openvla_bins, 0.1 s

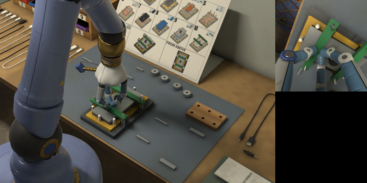R -82 33 1193, -5 78 62, 62 -46 64, 4, tips 0 -18 147, 5 3 146, -5 3 146. Base. Camera 865, 2 -76 -65

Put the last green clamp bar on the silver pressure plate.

128 128 128 128 128 128 11 128 128 128 129 128 129 128 128 128 128 128 128
